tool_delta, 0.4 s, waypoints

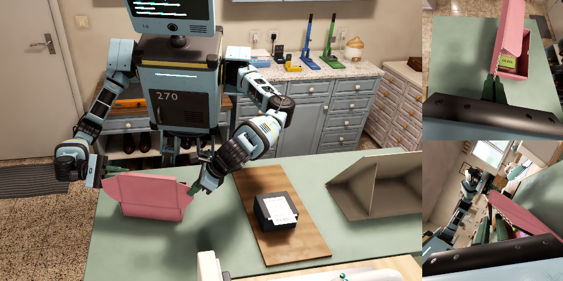R -279 701 796, 99 0 -12, -8 74 -67, 14. L -51 714 732, -59 81 8, 14 0 99, 2. Base. Camera 870, 1 57 82, 100 -2 0

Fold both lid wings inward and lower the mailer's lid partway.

R509488453489474488511 L500500500500500500501 B500500500
